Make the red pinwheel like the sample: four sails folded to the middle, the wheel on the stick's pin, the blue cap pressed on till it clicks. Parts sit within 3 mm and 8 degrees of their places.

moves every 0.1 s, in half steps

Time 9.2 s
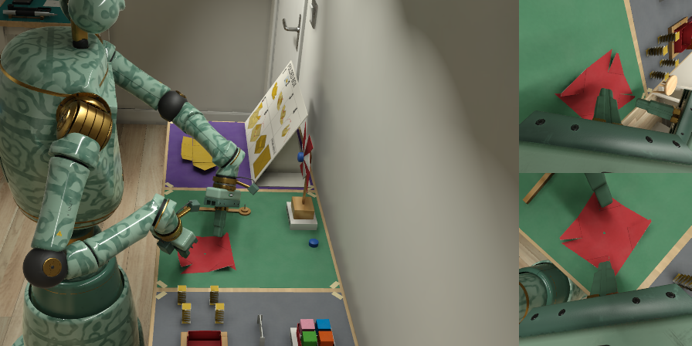C532 R472779582526588539583500444000e404735513 L491778601493586449446453430000e452723686

R500500500500500500500
hold
hold
R502498500 L500530498500502500500
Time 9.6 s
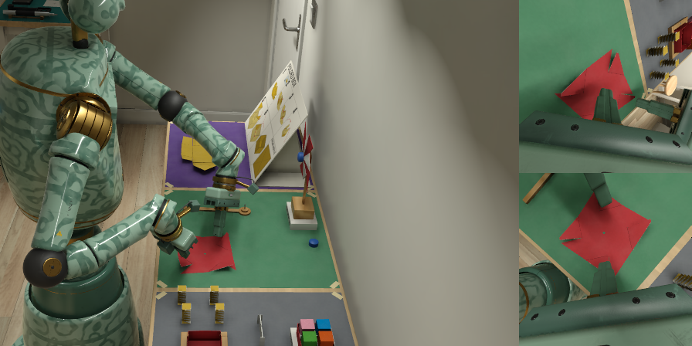C532 R472779582526588539583500444000e404735512 L492779601493586449446454430000e452724686

R504496500 L500560496
R502498500500502500500 L500562496
L502546502
R500498502 L512524516
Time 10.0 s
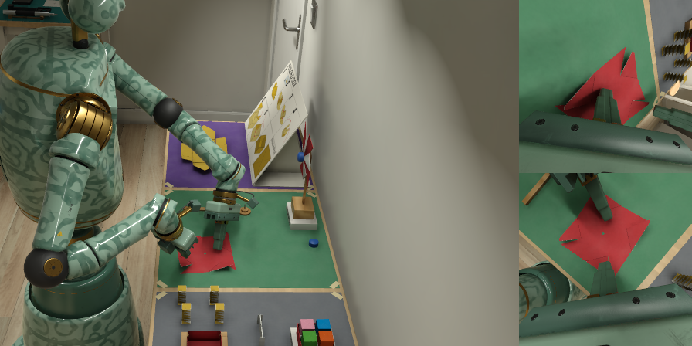C532 R473778582527588539582500443000e404735513 L492790600492585448445453431000e449727681

L523510531
L533510544
L537510547
L530510538
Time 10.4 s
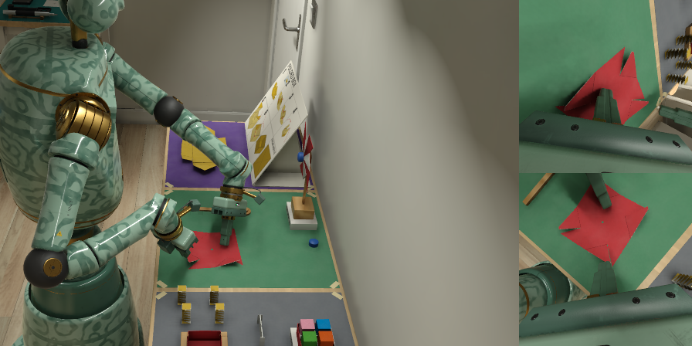C532 R473778582527588539582500443000e404735513 L496790606491585448445452431000e449727682

L521510527
L512510518
hold
hold
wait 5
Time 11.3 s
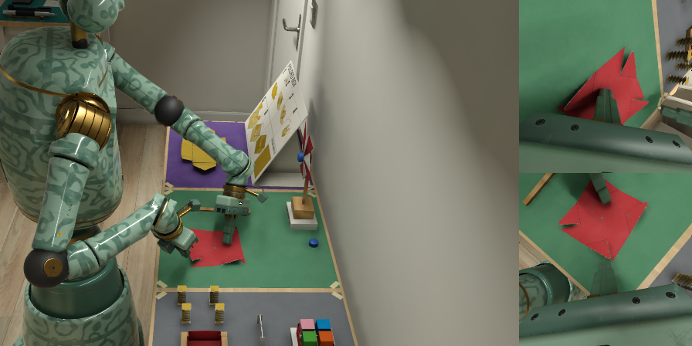C532 R473778582527588539582500443000e404735513 L498790608491585447445452431000e450726682

R500518496500498500500
R499538492
R500548498
R505542509
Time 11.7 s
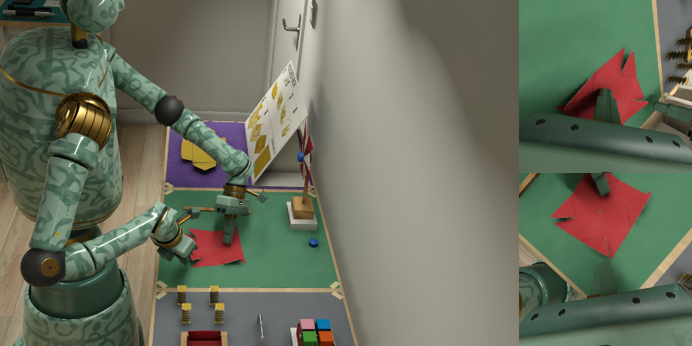C532 R473783581527588539583500444000e402736514 L498790608491585447445452431000e450726682

R514524520e507526525
R519506524e517526524
R519492526
R521484529 L507510511
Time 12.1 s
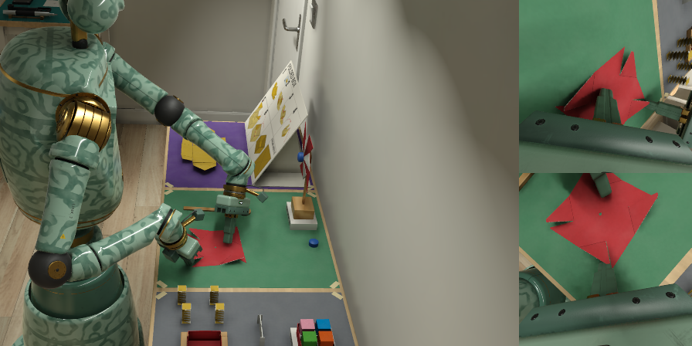C532 R476787586527588539583500444000e405740518 L498790608491585448445452431000e450726683

R524482535
R528484540
R527492542
R527502544
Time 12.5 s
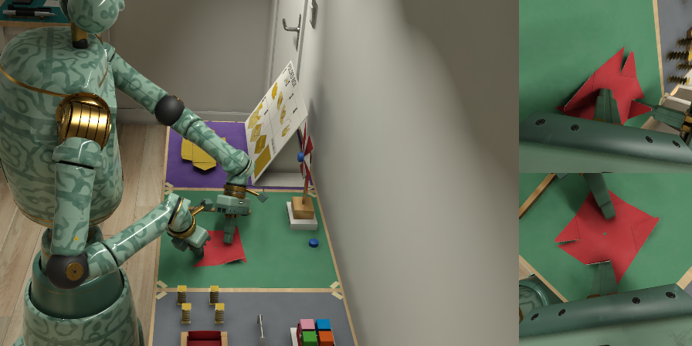C532 R481784593527588539583500444000e413745524 L498790608491585448445452431000e450726683

R524512537
R517522526
R509522513
R505518507
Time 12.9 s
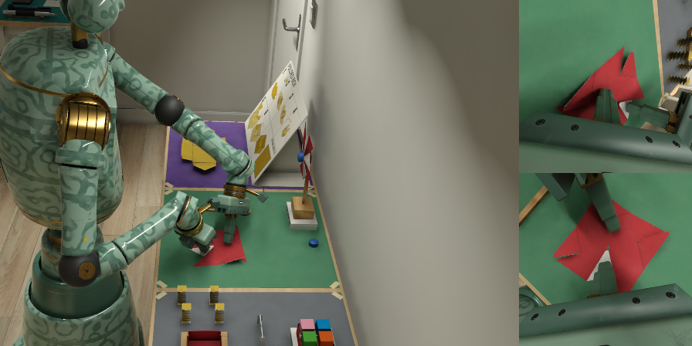C532 R484788599526588539583500444000e417749529 L498790608491585448445452431000e450726683

R502510502
hold
hold
L510476519
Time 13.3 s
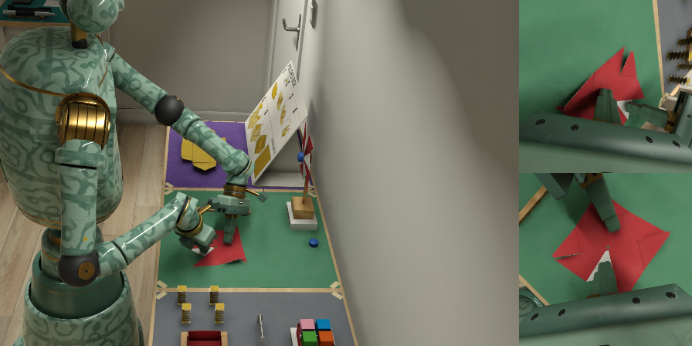C532 R484788599527588539583500444000e417749529 L498790608492585448445452431000e450726683

L516448534
L526450551
L534478567500498498500
L538506573500498500500
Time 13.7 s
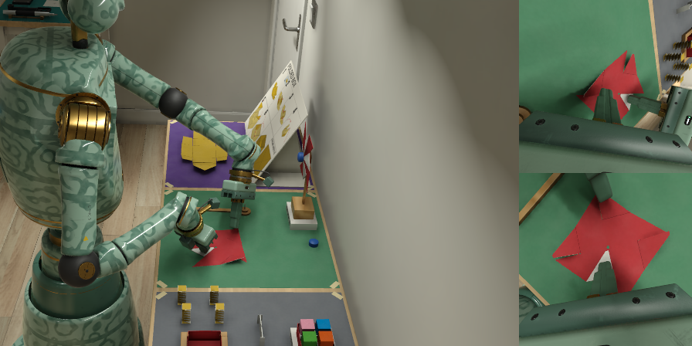C532 R484788599527588539583500444000e417749529 L503782618493586449446454430000e452723691

L536522569
L520534539
L503540506
L490526483
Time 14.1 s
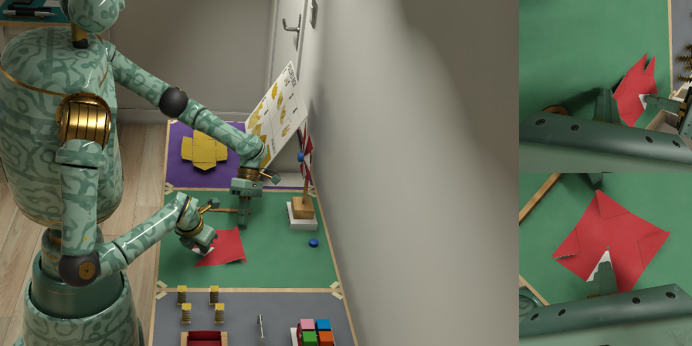C532 R484788599527588539583500444000e417749529 L508788627492585449446453430000e451724690

L483508474
L481492472
L481484470
L482482468e502494504
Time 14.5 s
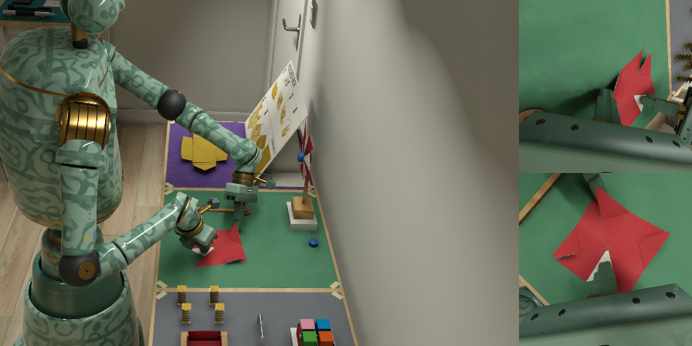C532 R484788599527588539583500444000e417749529 L504788622493586449446454430000e450725690

L478484461
L479492457
L479502453
L485512458
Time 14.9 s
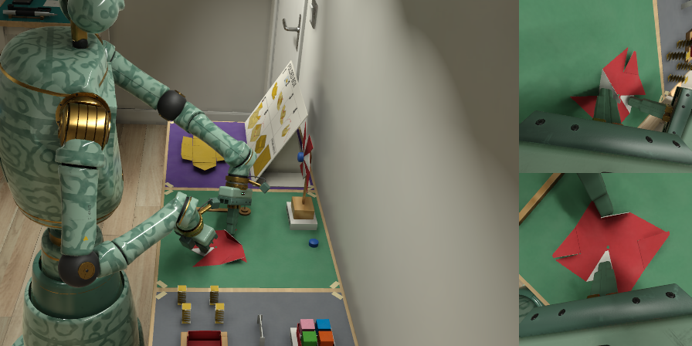C532 R484788599527588539583500444000e417749529 L499786612493586449446454430000e451725688

L491520471
L494522483
L497520494
hold
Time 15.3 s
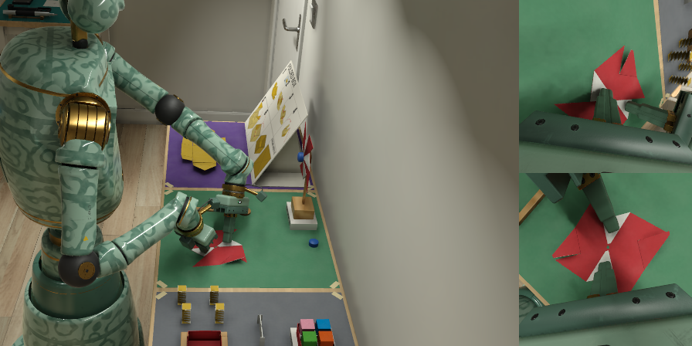C532 R484788599527588539583500444000e417749529 L498789608493586449446454430000e450726684

L500508498
hold
hold
R517474496502496516500
R533446490502492530500
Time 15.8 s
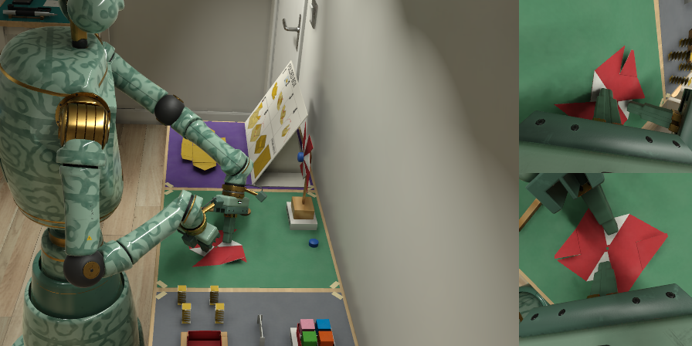C532 R486784599520589540584506445000e420748529 L498790608493586449446454430000e450726684

R561450477504492537500e618474492
R578478467504492537500e613470501
R591494465506492537500e611466513
R591498465504492537500e608462525
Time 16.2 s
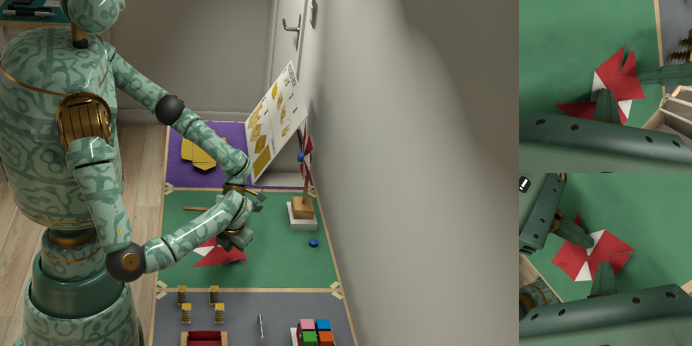C532 R502780593493590543582530451000e443742529 L498790608493586449446454430000e450726684

R589508464504492537500e604464541 L500506500500498500500
R578520467504492535500
R544534483504496521500
R506538499
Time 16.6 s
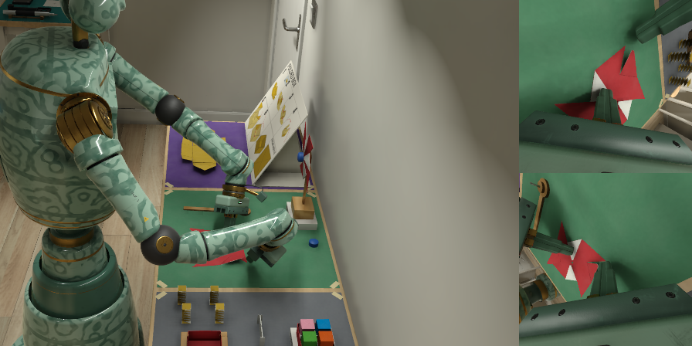C532 R515785588474585545577547456000e461736538 L498790608493586449446453430000e450726684

R481528510498500500500
R474510515
R472494519
R470486519
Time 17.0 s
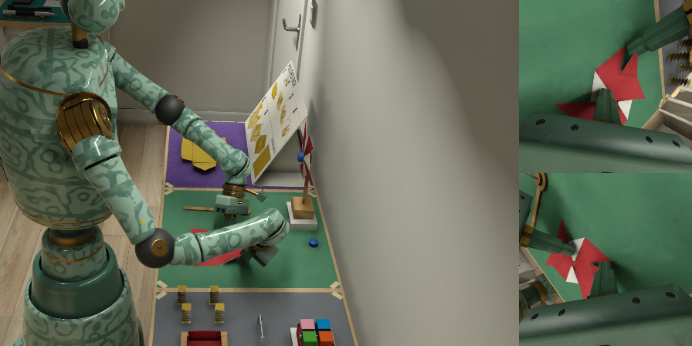C532 R510786591474586544577546456000e458738538 L498790608493586449446453430000e450726684

R465482520
R461484524
R459492525
R457502525
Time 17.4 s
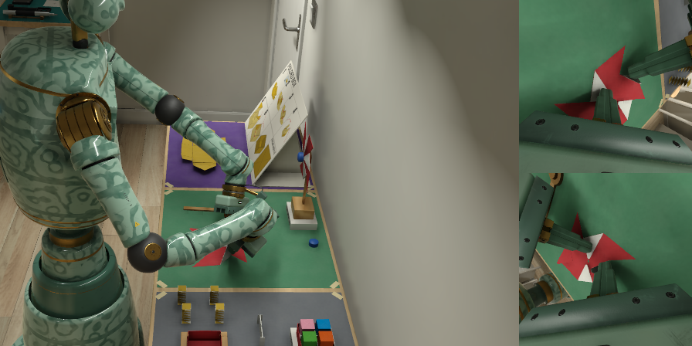C532 R502783596474586544577546456000e455739534 L498790608493586449446453430000e450726684

R463514520
R472522515e477518507
R485522508e482516512
R492518503
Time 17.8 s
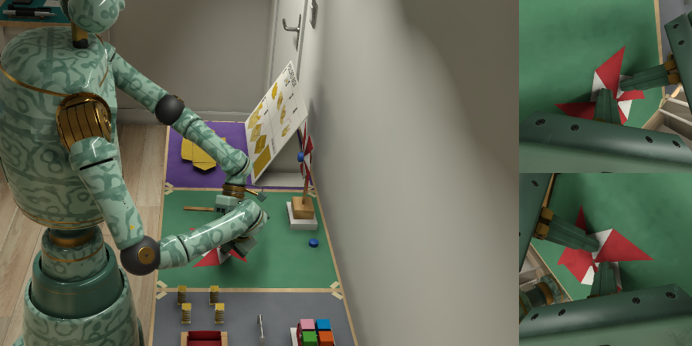C532 R497787599474586544577546456000e450743535 L498789608493586449446453430000e450726684

R498510500
hold
hold
L485474508510498487500
L468448518517494474500
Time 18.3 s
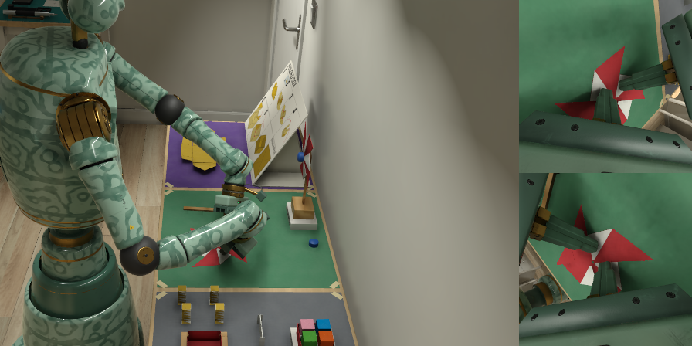C532 R497787599474586545577546456000e450743536 L497788609496587451445457428000e450726686

L440454529518492468500
L423482537518492470500
L413498540518492470500
L410504542518492468500
